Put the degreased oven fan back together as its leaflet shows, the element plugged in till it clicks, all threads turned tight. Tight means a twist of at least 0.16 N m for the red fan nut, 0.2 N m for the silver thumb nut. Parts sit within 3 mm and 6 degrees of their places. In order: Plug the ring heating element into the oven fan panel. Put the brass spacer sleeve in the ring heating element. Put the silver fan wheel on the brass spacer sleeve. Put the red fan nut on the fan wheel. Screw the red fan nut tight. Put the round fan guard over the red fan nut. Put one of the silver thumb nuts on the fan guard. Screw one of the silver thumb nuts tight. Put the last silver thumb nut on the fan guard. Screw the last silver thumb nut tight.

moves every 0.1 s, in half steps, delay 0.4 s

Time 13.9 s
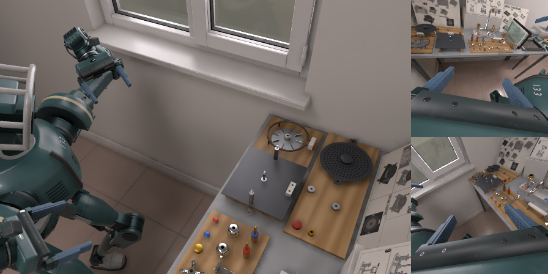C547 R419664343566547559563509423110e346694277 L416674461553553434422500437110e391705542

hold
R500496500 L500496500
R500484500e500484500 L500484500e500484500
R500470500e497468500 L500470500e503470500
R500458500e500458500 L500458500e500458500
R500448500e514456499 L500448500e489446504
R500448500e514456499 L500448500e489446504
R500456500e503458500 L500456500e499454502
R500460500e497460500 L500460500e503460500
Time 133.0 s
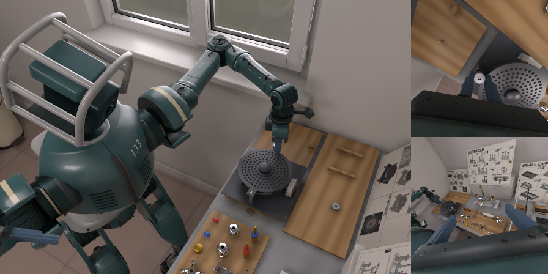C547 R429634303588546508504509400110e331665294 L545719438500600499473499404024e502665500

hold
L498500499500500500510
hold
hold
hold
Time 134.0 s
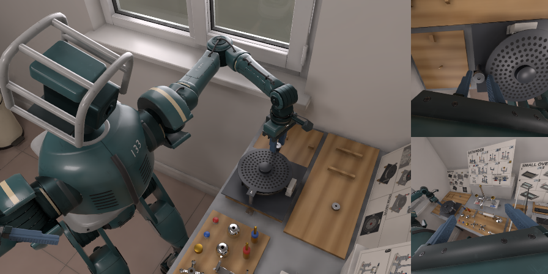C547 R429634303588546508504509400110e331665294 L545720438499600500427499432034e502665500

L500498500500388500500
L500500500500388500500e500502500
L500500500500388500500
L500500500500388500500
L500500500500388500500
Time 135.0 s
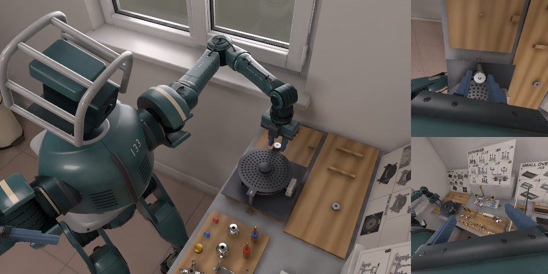C547 R429634303588546508504509400110e331665295 L545719438499600500584500446034e502664500

L500500500500388500500
L500500500500388500500e500500500
L500500500500388500500
L500500500500388500500
L500500500500388500500e500502503
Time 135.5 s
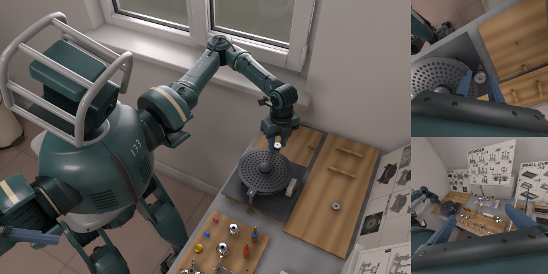C547 R429634303588546508504509400110e331665294 L545719438500600500590500544034e502664500

L500500500498386499500
L501500498498388499500
L499502502499388502500
L500500500500388500500
L500500500500388500500e500504500
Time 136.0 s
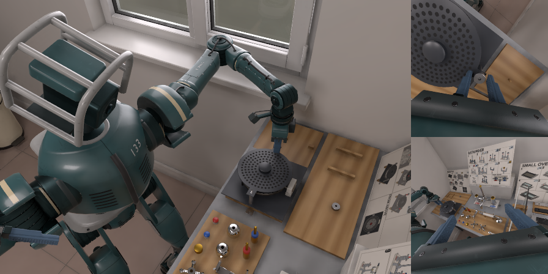C547 R429634303588546508504509400110e331664294 L545719438499600500508500600034e503664500

L500500500500388500500
L500500500500388500500
L500500500500388500500
L500500500498390499500
L500500500500424500500
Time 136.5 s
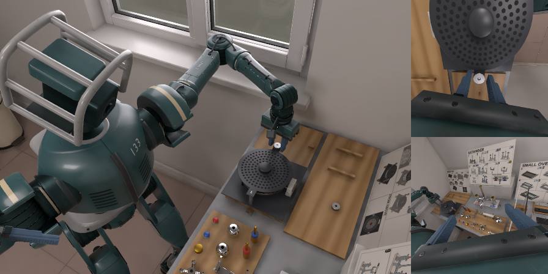C547 R429634303588546508504509401110e331664295 L545720438499600500419500559034e502663500

L500500500500468500500
hold
L500500500500500500481
hold
hold
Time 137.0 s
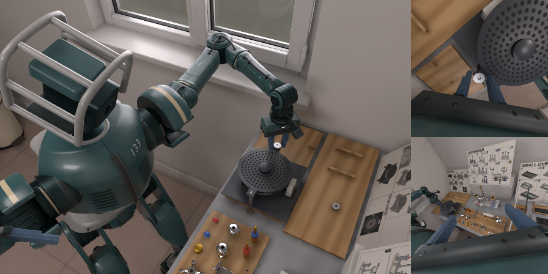C547 R429634303588546508504509400110e331664295 L545719438499600500402499478034e502662500

hold
L498500499500504500500
L498500499500538500500e500506500
L498500499500580500500
L498500499500606500500
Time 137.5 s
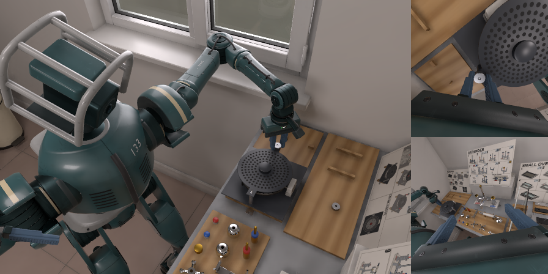C547 R429634303588546508504509400110e331664295 L545720438499600500403499477024e502662500

L498500499500612500500e500502500
L498500499500614500500
L498500499500614500500
L498500499500614500500e502508501
L498500499500614500500
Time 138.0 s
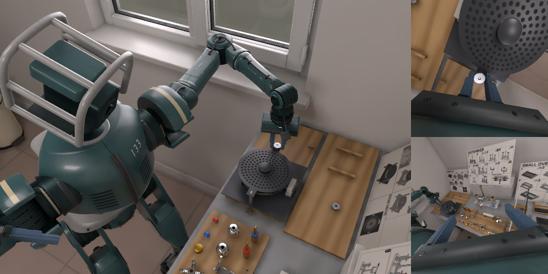C547 R429634303588546508504509400110e331665294 L545720438500600500406500534024e502663500

L498500499500614500500
L498500499502614501500
L498500499502612501500
L498500499500612500500e500506500
L498500499500612500500
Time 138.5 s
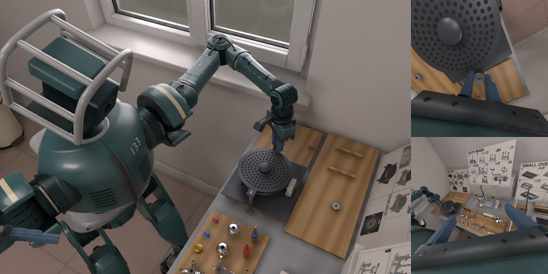C547 R429634303588546508504509400110e330664295 L545720438500600499481501598024e502664500

L498500499500614500500
L498500499500614500500
L498500499500612500500e500504500
L498500499500612500500
L498500499500614500500
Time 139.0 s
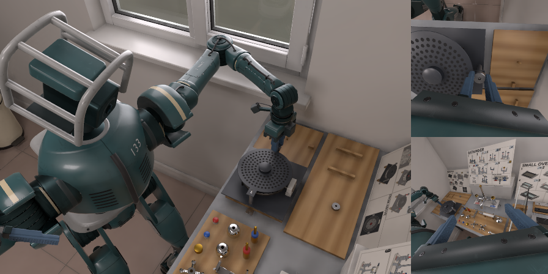C547 R429634303588546508504509401110e331664295 L545720438499600500574501567023e502664500

L498500499500614500500
L498500499500612500500e502508501
L498500499500612500500
L498500499500614500500
L498500499500614500500
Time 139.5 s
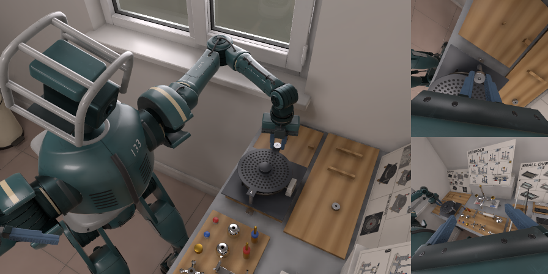C547 R429634303588546508504509400110e331665294 L545720438499600500596501471023e502664500

L498500499500612500500
L498500499500612500500e500506500
L498500499500612500500
L498500499500612500500
L498500499500610500500
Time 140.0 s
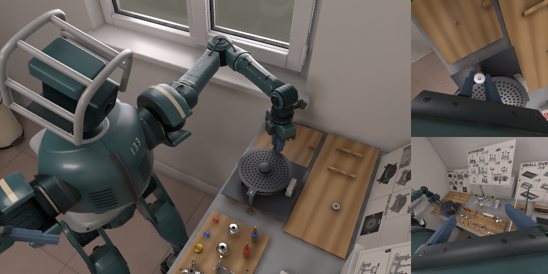C547 R429634303588546508504509400110e330664295 L545720438499600500524500403023e503665500

L498500499500576500500
L498500499500532500500
hold
hold
L498500499500500500510
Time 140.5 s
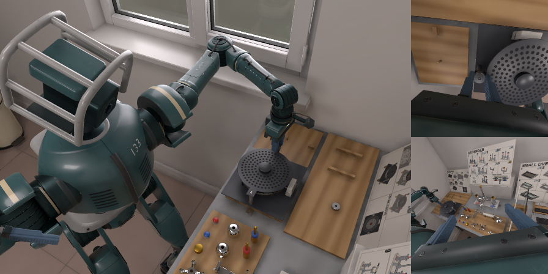C547 R429634303588546508504509400110e331664295 L545720438499600500432499426023e503665500

hold
hold
hold
L502500501500496500500
L500498500500462500500e500506500
